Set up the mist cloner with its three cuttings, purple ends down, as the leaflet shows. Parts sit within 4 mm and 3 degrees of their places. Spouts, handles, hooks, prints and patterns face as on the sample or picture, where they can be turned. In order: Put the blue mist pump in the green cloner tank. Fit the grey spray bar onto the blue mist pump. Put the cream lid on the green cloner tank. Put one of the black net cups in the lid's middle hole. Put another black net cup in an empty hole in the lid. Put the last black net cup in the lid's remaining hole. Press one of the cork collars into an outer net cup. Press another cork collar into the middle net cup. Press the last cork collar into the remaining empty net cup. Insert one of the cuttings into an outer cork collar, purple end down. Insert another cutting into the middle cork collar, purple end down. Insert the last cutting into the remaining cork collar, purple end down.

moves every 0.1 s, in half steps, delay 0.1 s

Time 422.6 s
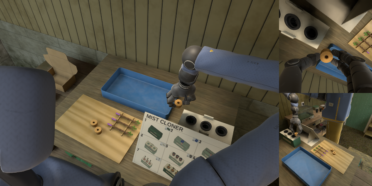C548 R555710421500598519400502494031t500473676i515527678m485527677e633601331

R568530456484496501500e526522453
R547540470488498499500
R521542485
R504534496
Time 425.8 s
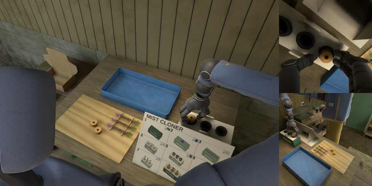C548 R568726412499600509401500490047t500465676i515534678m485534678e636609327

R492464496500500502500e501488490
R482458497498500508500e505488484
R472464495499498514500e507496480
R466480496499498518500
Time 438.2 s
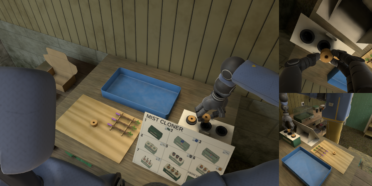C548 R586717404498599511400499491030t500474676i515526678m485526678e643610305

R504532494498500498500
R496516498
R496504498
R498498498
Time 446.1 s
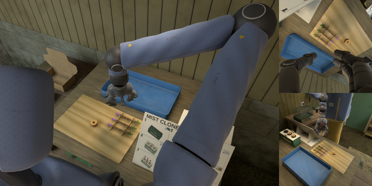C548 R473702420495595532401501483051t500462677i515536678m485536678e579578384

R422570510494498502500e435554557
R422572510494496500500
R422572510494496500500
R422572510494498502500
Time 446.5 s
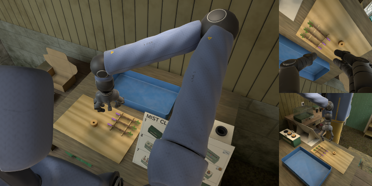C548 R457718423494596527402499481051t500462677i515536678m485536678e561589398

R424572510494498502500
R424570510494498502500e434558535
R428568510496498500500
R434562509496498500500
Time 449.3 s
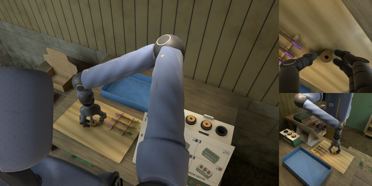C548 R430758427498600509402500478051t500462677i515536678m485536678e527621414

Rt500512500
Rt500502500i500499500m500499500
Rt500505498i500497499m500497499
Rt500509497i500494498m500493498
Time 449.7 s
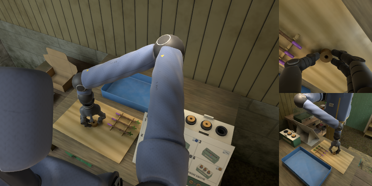C548 R430758427498600509402500478035t500470677i515528678m485529678e527621414

Rt500512497i500491498m500490498
Rt500510497
Rt500510497i500491498
Rm500491498
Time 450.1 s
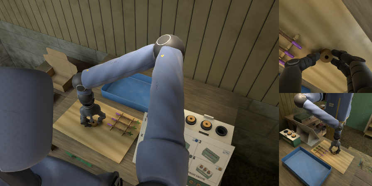C548 R430758427498600509402500478031t500473676i515526678m485527678e527621414

hold
R498496498
R498480498
R500460498
R510444497
R524434493502500500500e532454490
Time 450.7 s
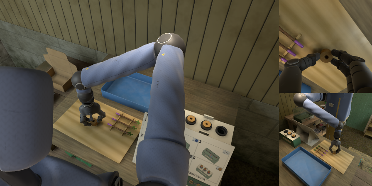C548 R430754427498600509402500478031t500473676i515526678m485527678e528619414

R548428490506498500500e551442483
R567428485508498500500e571444476
R579428484510498499500e582442468
R579428484510498499500
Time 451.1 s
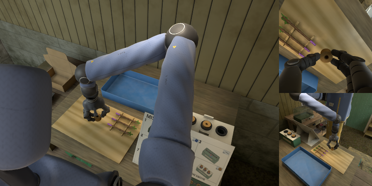C548 R443738425498599515403501477031t500473676i515526678m485527678e544603408

R577428482508498498500
R577428484508498498500
R577428484510498497500e586448452
R577430484510500499500e585448446
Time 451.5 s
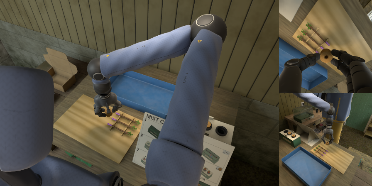C548 R459724422497598521403503476031t500473676i515526678m485527678e558594401

R579428484508500500500e589452437
R579430484508498498500e589458433
R581432482508498498500e588462427
R581434482508498498500e588468423
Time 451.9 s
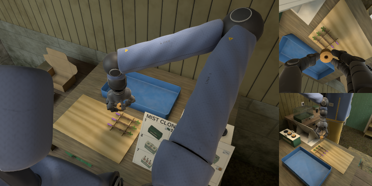C548 R479707418497596529403505475031t500473676i515526678m485527678e582580383

R585438484508498496500e588474419
R587442484508500496500e588482413
R591450481506500496500e589488407
R595456481504498494500
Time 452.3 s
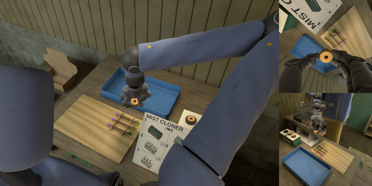C548 R496695415498594535404508474031t500473676i515526678m485527678e596575369

R597470481504498492500
R599484481502500492500
R601498481498500492500e574530414
R603508483496500492500e572536412
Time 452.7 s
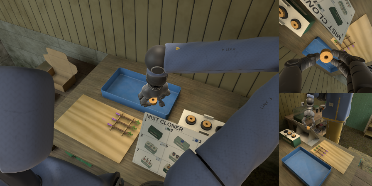C548 R521689410502593537405513473031t500473676i515526678m485527678e618579343

R601516483494500494500e572550412
R601520481492500496500e571558408
R601522481492498498500e563560407
R599526481490498501500e557562407
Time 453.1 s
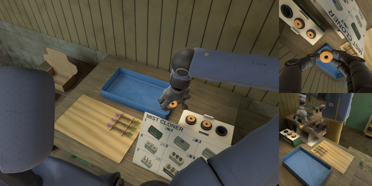C548 R545693406504595532405514471031t500473676i515526678m485527678e633590323

R599528483490498501500e548560411
R599530485490498501500
R597532483488498501500
R597532481488498503500
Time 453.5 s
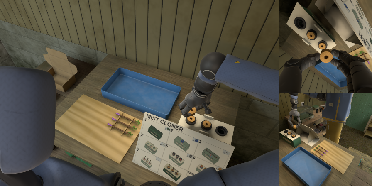C548 R567700402502597524406509468031t500473676i515526678m485527678e642603305

R599534483490500503500e524548429
R599534483490500503500e517538439
R597532483488498503500
R593534483488498501500
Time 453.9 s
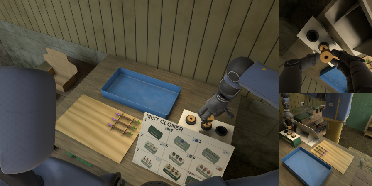C548 R587707399498599517406504467031t500473676i515526678m485527678e645610294

R575540486492498500500
R550548489494498500500
R524544495
R506534498
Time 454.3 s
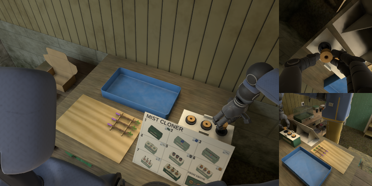C548 R605718396495599509406499465031t500473676i515526678m485527678e647617289

R496518498
hold
R498496498
hold
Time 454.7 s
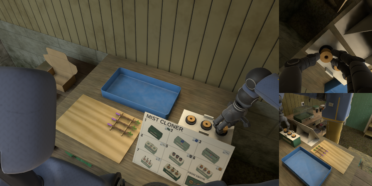C548 R605722396496600509406500465031t500473676i515526678m485527678e647618289

hold
hold
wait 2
R496496500
hold
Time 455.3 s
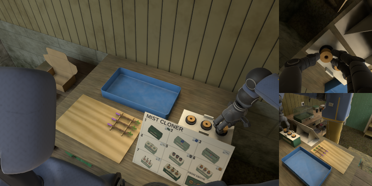C548 R605722396496599509406500465031t500473676i515526678m485527678e647618289

R496496498
hold
hold
R494504498e500494500
R494512498e498498506
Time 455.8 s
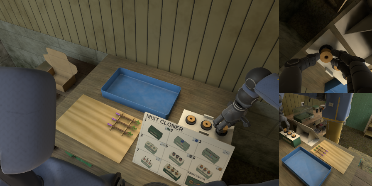C548 R605722396496599509406500465031t500473676i515526678m485527678e647618289

R494514498500500498500
R496512496t500507498i500494498m500493498
R498504498t500502499i500498499m500498499
R498500498t500499500i500501500m500501500
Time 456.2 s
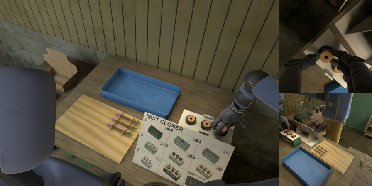C548 R604725396497600509406500465032t500472676i515526677m485527678e647617290

Rt500498500i500502500m500502500
Rt500497500i500504500m500504500
Rt500496500i500505500m500505500
Rt500495500i500505500m500506500
Rm500503500
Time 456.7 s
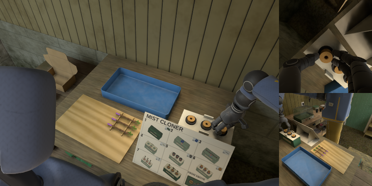C548 R604726396497600509406500465040t500468676i515531677m485531678e647617290

Rt500497500
Ri500501500
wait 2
R496480496500500502500
R492464496498500504500
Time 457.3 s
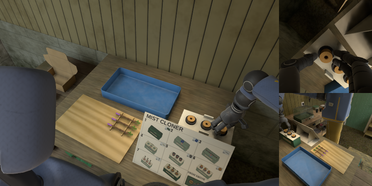C548 R604725396497600509406500465046t500465676i515533678m485534678e647617290

R482460493496498508500
R474466491495498512500
R469480488493498516500
R469494486493498518500
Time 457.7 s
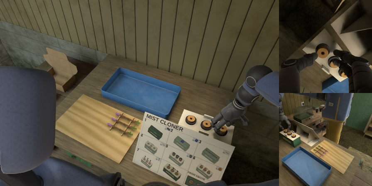C548 R601718395491599507407494464046t500464676i515533678m485534678e647617289

R477508489495498514500
R486516495496500508500
R492518498
R496520498
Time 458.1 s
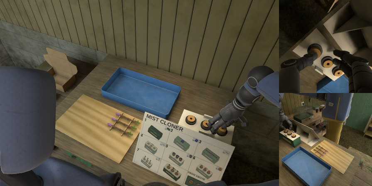C548 R596720393481598503408483464046t500465676i515533678m485534678e647618289

R496524496t500499501e498502504
R498524496
Rt500497502
Rt500496502
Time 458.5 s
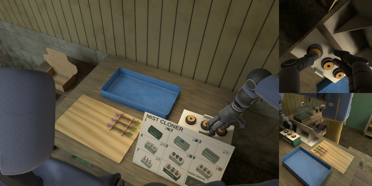C548 R596723393482598504408484464043t500468675i515533678m485534678e647618289

R494508496t500494503
R494502496
R494498496t500493503
R494496496
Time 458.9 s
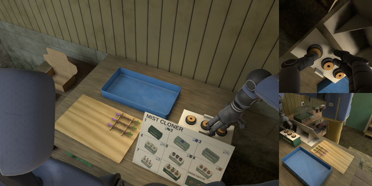C548 R596723393482598504408484464044t500466676i515533678m485534678e647618289

R496494496t500494502
R498494496
R498492496
R498492498t500499500
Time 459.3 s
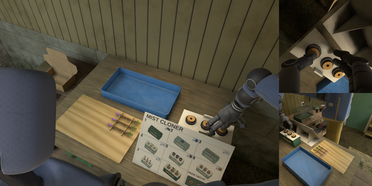C548 R595722392481598503408483464049t500462678i515533678m485534678e647618289

R498492498t500502499
Rt500504498
hold
hold
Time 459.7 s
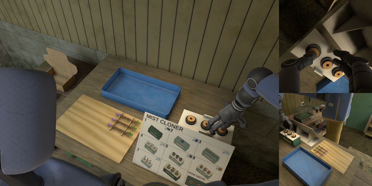C548 R595721392480598503408483464048t500463677i515533678m485534678e647618289

R496480498
R494460502t500504500i500497500m500497500
R481446519506496496500t500512500i500489500m500489500
R464444538511494489500t500512500
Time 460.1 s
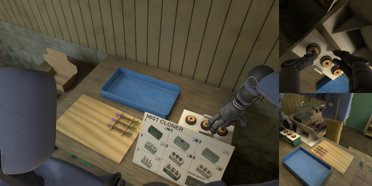C548 R595717392480598503408483464046t500465677i515533678m485533678e647617288

R445456559515492485500t500502499i500499500m500499500e489460551
R432470574519488483500t500505498i500496499m500496499e482458571
R428478580521488481500t500501500i500501500m500500501e478460577
R430480580521488481500t500506499i500496499m500496499e474466581
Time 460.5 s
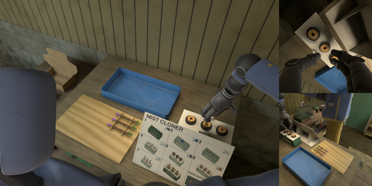C548 R583708408492599514410499456027t500475675i515525677m485525677e642606305

R430480578521488483500t500508498i500494499m500494499e470466582
R428480576521488483500t500510497i500492498m500492498e464464584
R424480574519488483500t500497501i500502501m500501501e458464588
R420480572517488483500t500499501i500500501m500499500e455468590
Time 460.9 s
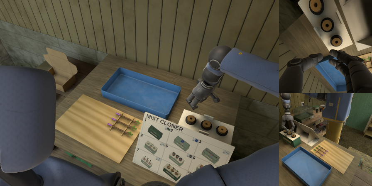C548 R571705423502596526415516450015t500483674i515520676m485520677e636599320

R417484568515486485500t500494503i500503502m500503502e450474589
R413488561513486489500i500500501m500501501e448476583
R406496547508486494500
R401508531502486498500
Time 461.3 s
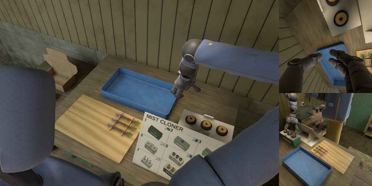C548 R553702439509592537423530444020t500479676i515522678m485521678e624591342

R401524517496486502500t500499500e455506568
R402536505492484504500e455510564
R404546497490484505500e457518562
R406550493490484505500e455526562
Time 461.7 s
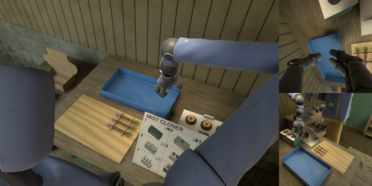C548 R532707444505593535430529435022t500477677i515521678m485521678e612590359

R407554489488484505500e461534558
R411556487486484507500e457536556
R411558485486484507500e461536552
R413558482488484507500e457542552
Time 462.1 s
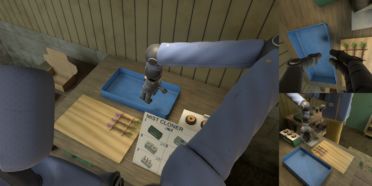C548 R512719443498596527437520425022t500477677i515521678m485521678e601595373

R413560484488484507500e457546550
R415560484488484507500e456548548
R419556484488486507500e458548544
R425550486490488507500e462546538
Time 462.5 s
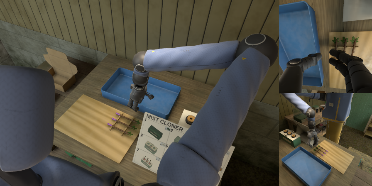C548 R490735439491598516447508416022t500477677i515521678m485521678e587606388

R443538489492490506500e473536525
R464522492496494504500e485526515
R482508495498496502500
R494502496
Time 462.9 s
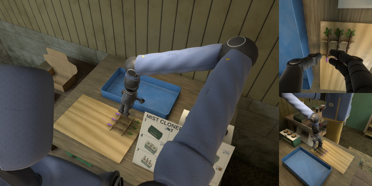C548 R480742437487599510452502412022t500477677i515521678m485521678e582610392

hold
R498498498
hold
hold
hold
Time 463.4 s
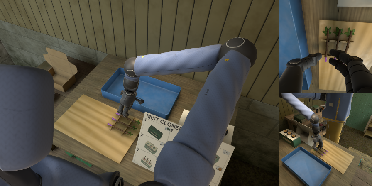C548 R479743437486599509453502412022t500477677i515521678m485521678e582611393

hold
hold
R500498496
hold
R498498498
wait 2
R498510498496500500500t500502500i500499500m500498500
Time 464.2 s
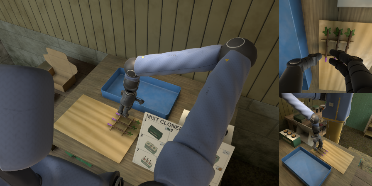C548 R480743437486599510453502412022t500477677i515521678m485521678e582611393

R496526498490500503500t500505499i500496499m500496499
R496542498486498503500t500502499i500498499m500498499
R496552500482498503500t500506498i500495499m500495499
R494550498484498503500t500499501i500500501m500500501e483538515
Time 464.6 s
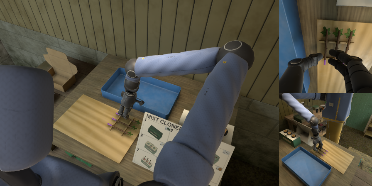C548 R479749437485599503453495412016t500480676i515519677m485519678e581616394

R496542498488500503500
R498530498
R498522498498500500500m500501500
R498510498
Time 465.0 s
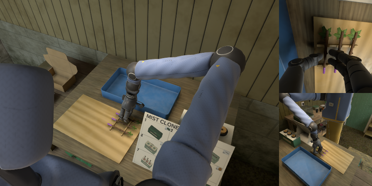C548 R479759437483598493454486412016t500480677i515519678m485518678e578623397

hold
Rt500504500i500495500m500495500
Ri500494500
Rm500495500
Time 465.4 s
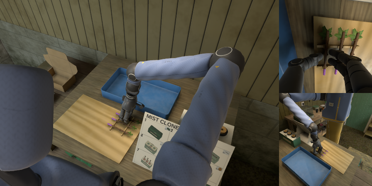C548 R479760437483598493454486412013t500482676i515517678m485517678e578623397

Rt500504501i500494500m500494500
Ri500499500m500494500
Rt500504500i500500499m500499499
Rt500502499i500495498m500497498
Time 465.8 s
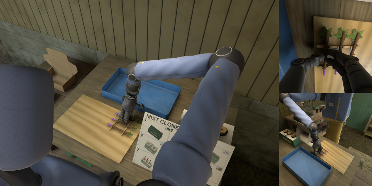C548 R479760437483598493454486412005t500486677i515514679m485513679e578623397

Rt500506497i500491497m500494497
Rt500510495i500488496m500490496
hold
hold
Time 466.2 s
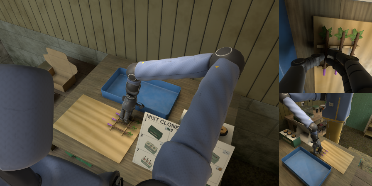C548 R479760437483598493454486412003t500487676i515513678m485512678e578624397

hold
R496482498
R498460498
R502440498500508504500
R508430494498516506500e537470474
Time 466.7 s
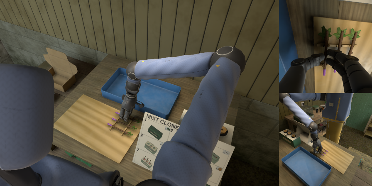C548 R479756437483598493454486412003t500487676i515512678m485512678e579621396

R516430493495524510500e554478463
R518432493495530512500e566488455
R522436493493534514500e568498450
R520438493491534516500e567504448
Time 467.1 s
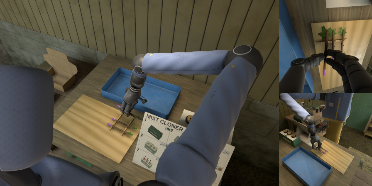C548 R482742436475597495441481422003t500486676i515512678m485512678e590616388

R520440495489534517500e563504449
R520440493489534515500
R520438493489534515500
R520438493487532517500
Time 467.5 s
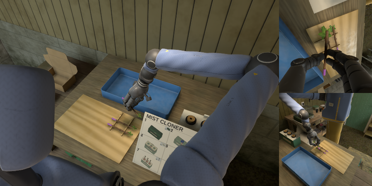C548 R487728435463593496425468442003t500486676i515512678m485512678e603616377

R522438493487530517500
R522440493485532517500e549506445
R522442491485532517500e543506446
R522444491485530517500e545510444
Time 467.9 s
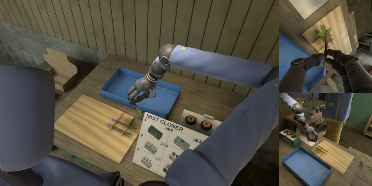C548 R492713433450586499418452469003t500486676i515512678m485512678e618617362

R524446491483528517500
R526446493481528517500
R528452493479528517500
R530454490479528517500
